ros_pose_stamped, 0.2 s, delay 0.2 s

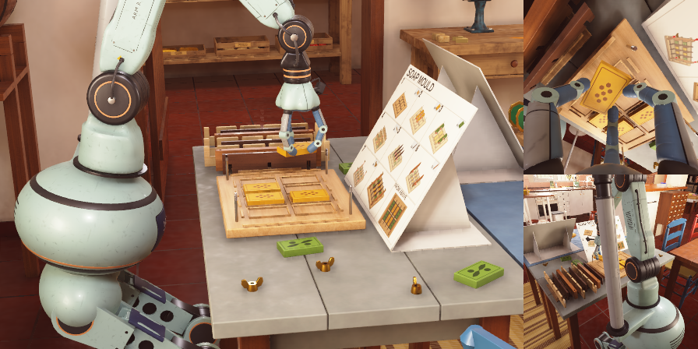R 351 -60 99, 1 1 -100, 30 -95 -1, 47, tips 0 -42 147, 21 16 145, -21 17 144. Base. Camera 100 -1827 622, 9 95 -31, 99 -10 -3
pose: {position: {x: 0.3513, y: -0.0595, z: 0.0992}, orientation: {x: -0.989, y: -0.150, z: -0.006, w: 0.006}}
gripper: {position: 0.0474}
thumb: {thumb_x: 0.0000, thumb_y: -0.0415, thumb_z: 0.1467}
index: {index_x: 0.0212, index_y: 0.0160, index_z: 0.1446}
middle: {middle_x: -0.0212, middle_y: 0.0166, middle_z: 0.1443}
base: {forward: 0.0000, left: 0.0000, turn_left: 0.000}

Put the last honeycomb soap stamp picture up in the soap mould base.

pose: {position: {x: 0.3533, y: -0.1357, z: 0.0711}, orientation: {x: -1.000, y: -0.007, z: -0.004, w: 0.001}}
gripper: {position: 0.0324}
thumb: {thumb_x: 0.0000, thumb_y: -0.0278, thumb_z: 0.1435}
index: {index_x: 0.0185, index_y: 0.0084, index_z: 0.1427}
middle: {middle_x: -0.0171, middle_y: 0.0068, middle_z: 0.1414}
